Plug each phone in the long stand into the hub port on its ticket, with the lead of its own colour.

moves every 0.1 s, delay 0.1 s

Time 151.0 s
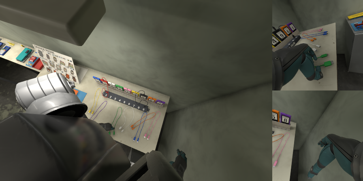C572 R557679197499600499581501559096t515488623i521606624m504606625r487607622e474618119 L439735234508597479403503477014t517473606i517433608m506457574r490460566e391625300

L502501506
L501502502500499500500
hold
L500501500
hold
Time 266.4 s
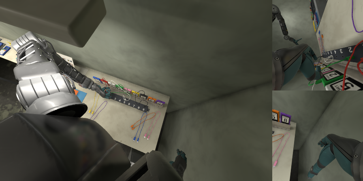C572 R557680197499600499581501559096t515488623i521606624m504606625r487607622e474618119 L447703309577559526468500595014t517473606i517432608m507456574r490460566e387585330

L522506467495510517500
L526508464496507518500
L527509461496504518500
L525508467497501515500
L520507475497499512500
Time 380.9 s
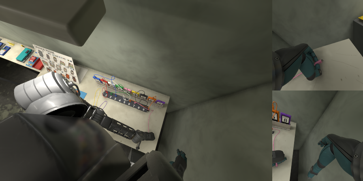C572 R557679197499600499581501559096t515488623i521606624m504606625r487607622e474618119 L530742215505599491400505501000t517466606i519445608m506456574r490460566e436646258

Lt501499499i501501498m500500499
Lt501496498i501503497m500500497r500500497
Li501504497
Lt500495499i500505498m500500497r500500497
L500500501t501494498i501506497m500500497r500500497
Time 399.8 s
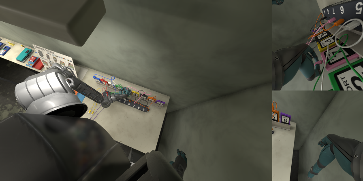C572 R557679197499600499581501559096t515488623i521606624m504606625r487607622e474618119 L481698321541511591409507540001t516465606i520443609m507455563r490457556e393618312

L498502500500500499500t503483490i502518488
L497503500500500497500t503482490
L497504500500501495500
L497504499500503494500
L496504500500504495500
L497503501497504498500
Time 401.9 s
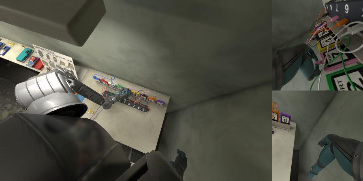C572 R557679197499600499581501559096t515488623i521606624m504606625r487607622e474618119 L480699321535512593407516533000t514464606i519443609m507455563r490457556e394621309

L498504500t506481489i504520486
L498505500499501500500t506481488i504521485
L498506500498501499500
L497506500498502498500
L497505500498502498500
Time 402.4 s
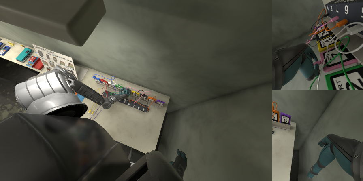C572 R557679197499600499581501559096t515488623i521606624m504606625r487607622e474618119 L480700321536513592408518534000t514464606i519444609m507455563r490457556e394622309

L497505500498502499500
L497506500498501499500
L497506500499501500500
L497505500499502500500
hold
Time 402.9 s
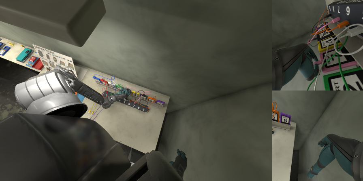C572 R557679197499600499581501559096t515488623i521606624m504606625r487607622e474618119 L480701321539515591409522535000t513463605i519443609m507455563r490457556e394621310

L497505500
hold
hold
hold
L497505499500499502500t507479487i505523484
L497506500498497502500t507479486i505523483
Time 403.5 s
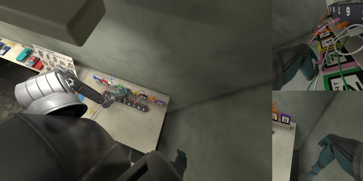C572 R557679197499600499581501559096t515488623i521606624m504606625r487607622e474618119 L480701321539515591409522536000t513463605i519443609m507455563r490457556e394621310

hold
L497506500501503500500t508478486
L496505499504506500500
L496505500502503500500
L497505500500499501500
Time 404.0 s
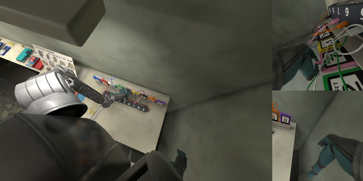C572 R557679197499600499581501559096t515488623i521606624m504606625r487607622e474618119 L480701321542514590410522538000t512463605i518443609m507455563r490457556e395621310

hold
L497505499500499501500
hold
hold
L497505500
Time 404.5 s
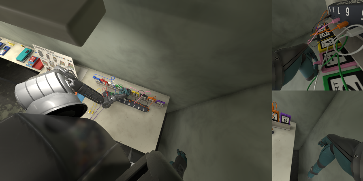C572 R557679197499600499581501559096t515488623i521606624m504606625r487607622e474618119 L480701321540515591409522536000t512463605i518443609m507455563r490457556e394621310

hold
L499500500t508481488i505521485m500500501
L499500502t507491496i502510492m500501505r500502504
Lt505503501i500496498m500502508r500503507
L500501503t504508501i499491499m500500506r500501506
L499500501t504510502i499491500m500500503r500501506
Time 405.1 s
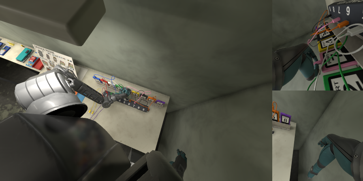C572 R557679197499600499581501559096t515488623i521606624m504606625r487607622e474618119 L480701322540515591409521536002t516466606i518439607m507457570r490460562e394621311

L499499500t503509501i499493500m500500502r500500504
L499499499t503507500i500498500m499500504
Li500501500
hold
Lm500500501
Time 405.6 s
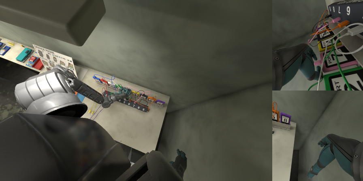C572 R557679197499600499581501559096t515488623i521606624m504606625r487607622e474618119 L480700321540515591409521536014t518474606i517434608m506456574r490460566e394621311

Lt501501501
Lt501500501
L498500498
L497499495t501499500
L494498489499501501500
L492497484498501502500
L489497482495503505500t500499500
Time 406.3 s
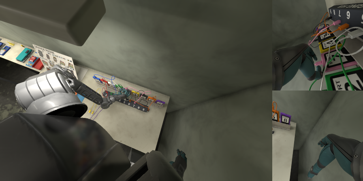C572 R557679197499600499581501559096t515488623i521606624m504606625r487607622e474618119 L478699317540517590409520537012t519473607i517434608m506456574r490460566e392619311

L488497482492505509500t499499500
L486498483489507512500
L484499482488508513500
L481500480488508513500
L478501479488508513500
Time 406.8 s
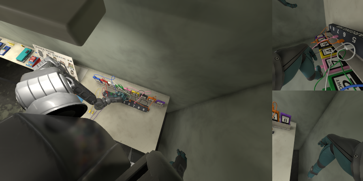C572 R557679197499600499581501559096t515488623i521606624m504606625r487607622e474618119 L470699307544541580411509544012t518472607i517434608m506456574r490460566e387607318

L476502478487508513500
L473504477487508513500
L470505476487508513500
L468507474488508513500
L465508473488508514500
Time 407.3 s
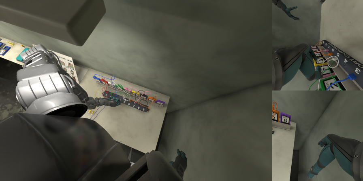C572 R557679197499600499581501559096t515488623i521606624m504606625r487607622e474618119 L455702294541567561417500556012t518472607i517434608m506456574r490460566e385595324

L463510472487508514500
L460512471487508513500
L459513470488508513500
L458514470488508513500
L458516472487508514500
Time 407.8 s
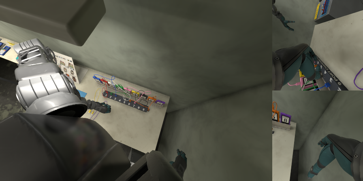C572 R557679197499600499581501559096t515488623i521606624m504606625r487607622e474618119 L435709278530587539427495568012t518472607i517434608m506456574r490460566e384590325

L457517472487508514500
L458518472488508513500
L459520472488508513500
L461522473487508514500
L463522476487508514500
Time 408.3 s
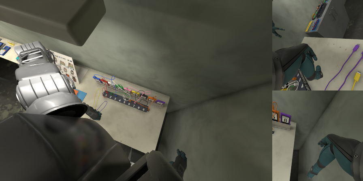C572 R557679197499600499581501559096t515488623i521606624m504606625r487607622e474618119 L412719263512598515439495579012t518472607i517434608m506456574r490460566e384594323

L466523478487507514500
L470524481488507513500
L475526483490506511500
L482524488493505508500
L488521493
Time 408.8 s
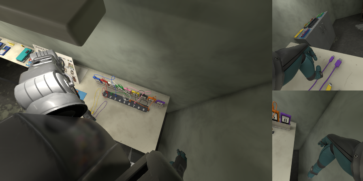C572 R557679197499600499581501559096t515488623i521606624m504606625r487607622e474618119 L397732253493600497450500586012t518472607i517434608m506456574r490460566e391606322

L494515497
L497508498500500501500
L500503499
hold
hold
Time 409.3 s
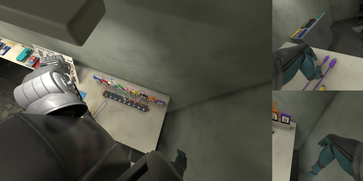C572 R557679197499600499581501559096t515488623i521606624m504606625r487607622e474618119 L395736252491600496450499587012t518472607i517434608m506456574r490460566e393610321

hold
L497502495500497500500
L493505490500495500500
L491512485499493500500
L492518486500492500500
L495517491
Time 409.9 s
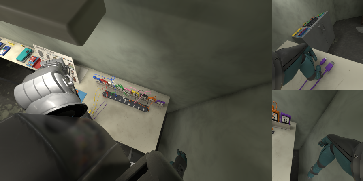C572 R557679197499600499581501559096t515488623i521606624m504606625r487607622e474618119 L392740247492600495443500582012t518472607i517434608m506456574r490460566e392615316

L497512495500498500500
L501507497
L502503494
L500502493t500499500
L499502495
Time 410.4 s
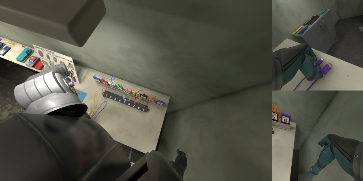C572 R557679197499600499581501559096t515488623i521606624m504606625r487607622e474618119 L392743244492600495441500581011t517472606i518436607m506456574r490460566e393618313

L498502497i500499501
Lt500495500i500504501
Lt501495500
hold
Li501504501
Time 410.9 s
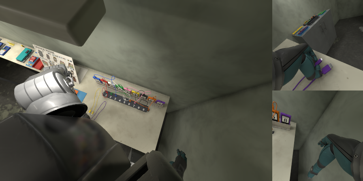C572 R557679197499600499581501559096t515488623i521606624m504606625r487607622e474618119 L391743244492600494441500581006t517468606i518438607m506456574r490460566e393618312

Li500504501
Lt500502500i500504501
Lt500502500i500500501
Lt500498499i500502499m500500499
Lt501495498i501504498m500500497r500500497
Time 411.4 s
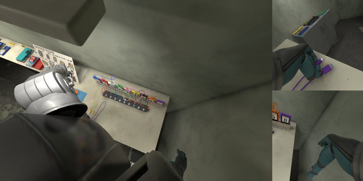C572 R557679197499600499581501559096t515488623i521606624m504606625r487607622e474618119 L391743243492600494441500581004t517468606i518441607m506456574r490460566e393618312

Lt501494498
Lm500500497r500500497
Li500504499m500500497r500500497
Lm500500497
Lt500496499m500500497r500500497
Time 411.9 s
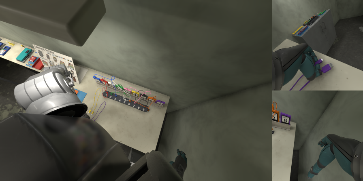C572 R557679197499600499581501559096t515488623i521606624m504606625r487607622e474618119 L391743243492600494441500581001t518466605i519442606m506456569r490459561e393618312

Lm500500497r500499497
hold
Lt501495498i501505499m500500497r500499497
hold
hold
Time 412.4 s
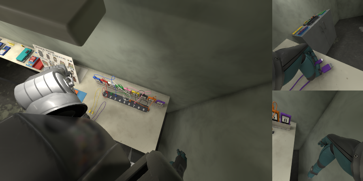C572 R557679197499600499581501559096t515488623i521606624m504606625r487607622e474618119 L391743244492600494441500581001t518466606i519442607m506456565r490458557e393618312

Lm500499498r500499499
L500499500t501492497i501508497m500499499r500499500
L501494500t501487494i502512494
L502487499501499500500t502484492i503514492
L505480498502495499500i503514491
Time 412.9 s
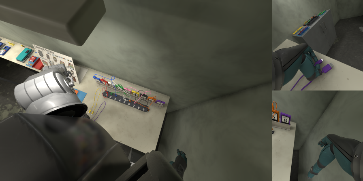C572 R557679197499600499581501559096t515488623i521606624m504606625r487607622e474618119 L392741243492600495441500581001t517466606i518443608m506455563r490457556e391616313

L508475496505491497500t502484491i503515491m500500499r500500499
L514474495508487495500
L518474494510485495500
L525474493511484495500
L530474492512485495500
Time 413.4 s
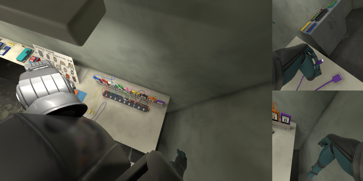C572 R557679197499600499581501559096t515488623i521606624m504606625r487607622e474618119 L400728241498600507424494565001t517465606i519443608m506455563r490457556e380606310

L535474491513485496500
L541475490514486496500
L546476489515487496500
L550477489515489497500
L552479490515490497500
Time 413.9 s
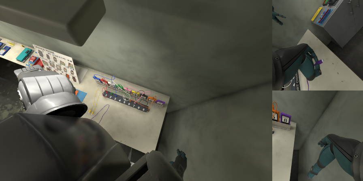C572 R557679197499600499581501559096t515488623i521606624m504606625r487607622e474618119 L422715237500595531410486542001t517465606i519443608m506455563r490457556e375607300

L554481492515492497500
L555482492515494498500
L556483494515495498500
L556485496515496498500
L556487498514497497500
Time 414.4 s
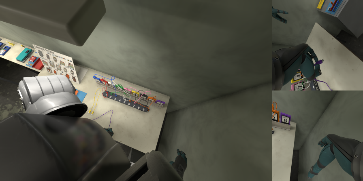C572 R557679197499600499581501559096t515488623i521606624m504606625r487607622e474618119 L450705235499584555405481526001t517465606i519443608m506455563r490457556e377619281

L556488500514498497500
L556489502514499497500
L556490503515500497500
L556491505515501497500
L556492507514502497500
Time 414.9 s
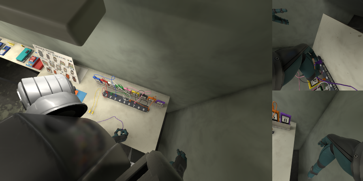C572 R557679197499600499581501559096t515488623i521606624m504606625r487607622e474618119 L479699237501567574404480520001t517465606i519443608m506455563r490457556e390632264

L555492510514502496500
L555494513514503495500
L554495516515504495500
L553496519515506495500
L551497521515507495500t504484491
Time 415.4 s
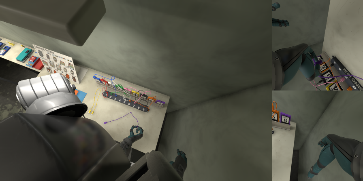C572 R557679197499600499581501559096t515488623i521606624m504606625r487607622e474618119 L508695245511544589404483520001t517465606i519443608m506455563r490457556e409641258

L549498525514507494500e535513515
L548498529514508493500
L546499533514509493500
L543501536514509493500
L540502539512508493500
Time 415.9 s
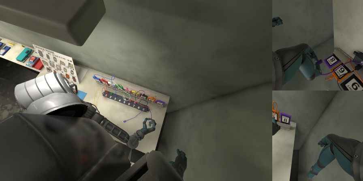C572 R557679197499600499581501559096t515488623i521606624m504606625r487607622e474618119 L533693260527518595405487530001t518466606i519443608m506455563r490457556e426646268

L538502542508507494500
L535501545504504497500
L532502547
L528502547
L522502543
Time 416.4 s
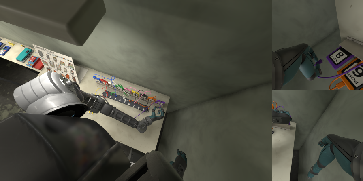C572 R557679197499600499581501559096t515488623i521606624m504606625r487607622e474618119 L551694283534509594407490535001t518466606i519443608m506455563r490457556e437646280

L515501532
L508502520
L504501509
L501501504
hold
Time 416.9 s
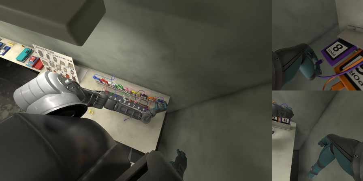C572 R557679197499600499581501559096t515488623i521606624m504606625r487607622e474618119 L555694293534509594407490535001t518466606i519443608m506455563r490457556e440646284

hold
hold
hold
hold
hold
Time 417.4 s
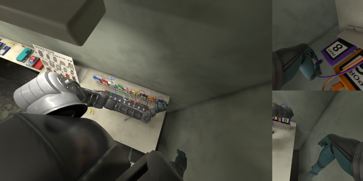C572 R557679197499600499581501559096t515488623i521606624m504606625r487607622e474618119 L555694293534509594407490535001t518466606i519443608m506455563r490457556e440646284

hold
hold
hold
hold
hold
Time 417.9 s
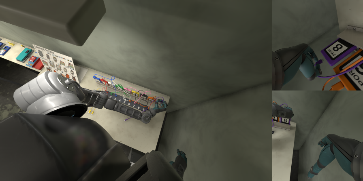C572 R557679197499600499581501559096t515488623i521606624m504606625r487607622e474618119 L555694293534509594407490535001t518466606i519443608m506455563r490457556e440646284

hold
hold
L499501499499500497500
L499502498497500493500
L499504499
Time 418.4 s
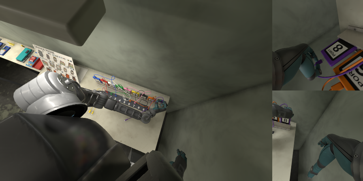C572 R557679197499600499581501559096t515488623i521606624m504606625r487607622e474618119 L555695292534509593406494535001t518466606i519443608m506455563r490457556e440646284

L500504500
L499505500
L499505499
L499504499
hold
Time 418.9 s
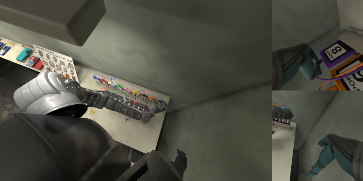C572 R557679197499600499581501559096t515488623i521606624m504606625r487607622e474618119 L555697292535509593406497535000t518465606i519443608m506455563r490457556e441646284

hold
hold
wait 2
L498503500499501499500t504484491i503516489
L497504500499503498500t504483491
L497505500499505497500
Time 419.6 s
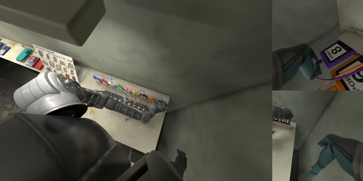C572 R557679197499600499581501559096t515488623i521606624m504606625r487607622e474618119 L555697292536509593407498536000t518465606i519443608m506455563r490457556e440646285

L497506499500506496500
L497505499499507498500
L497504500495508502500
L498504501493504504500
L499504502492497504500
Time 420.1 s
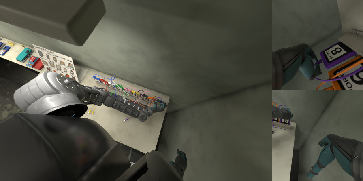C572 R557679197499600499581501559096t515488623i521606624m504606625r487607622e474618119 L554698293546512588411502546000t518464606i518443608m506455563r490457556e437644291

L500505500493491503500
L499505499496486502500
L498505498501486501500
L497505496505488499500
L497505497508495498500
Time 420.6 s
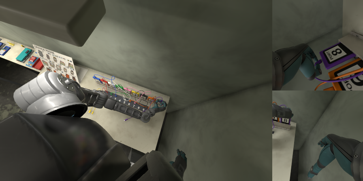C572 R557679197499600499581501559096t515488623i521606624m504606625r487607622e474618119 L554698293530518594405502530001t518465607i519443608m506455563r490457556e441646282

L497505496508502498500
L497504499504507500500
L497504500498508502500
L498504500496506502500
L498504500
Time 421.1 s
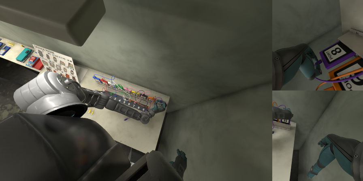C572 R557679197499600499581501559096t515488623i521606624m504606625r487607622e474618119 L554698293536512593407502536001t518465607i518443608m506455563r490457556e440646285

hold
hold
hold
hold
hold
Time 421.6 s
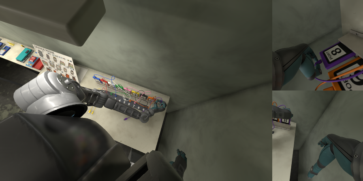C572 R557679197499600499581501559096t515488623i521606624m504606625r487607622e474618119 L554698293537513592407502537001t518465607i519443608m506455563r490457556e440645286

hold
hold
hold
hold
L498504499t503480488i504518488
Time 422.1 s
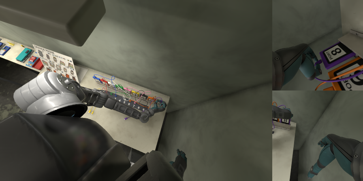C572 R557679197499600499581501559096t515488623i521606624m504606625r487607622e474618119 L554698293537513592407502537001t518465607i519443608m506455563r490457556e440645286

L498506499i504518487
L498508499501501501500t503480487
L497508499
L497507499501501501500
L496508499
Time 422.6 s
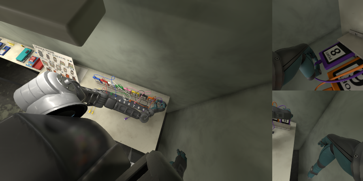C572 R557679197499600499581501559096t515488623i521606624m504606625r487607622e474618119 L554698293538512592407502538000t517465606i519443608m506455563r490457556e440645286

L496508499501501501500
hold
hold
L496507499
hold
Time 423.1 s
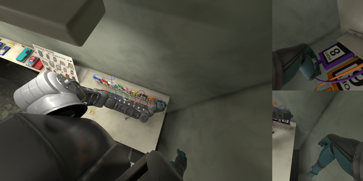C572 R557679197499600499581501559096t515488623i521606624m504606625r487607622e474618119 L554699293539511592408501539000t516465606i519443608m506455563r490457556e440645286

L496507499
hold
L496507499
hold
hold
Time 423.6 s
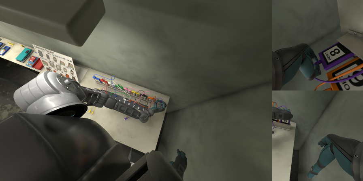C572 R557679197499600499581501559096t515488623i521606624m504606625r487607622e474618119 L555699293539511592408501539000t516464606i519443608m506455563r490457556e440645286

hold
Lt506480487i504520485
L496507500499499501500t507478486i505521484
L496508500497497502500
L496508499499499501500
L495508499503504500500
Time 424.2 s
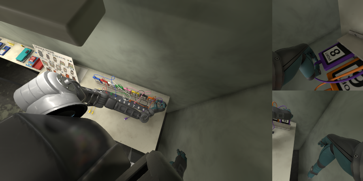C572 R557679197499600499581501559096t515488623i521606624m504606625r487607622e474618119 L555699293537513592407502537000t516464606i518443608m506455563r490457556e440646286

Lt505478485
L495508499500500501500
hold
L495507499499498501500
hold
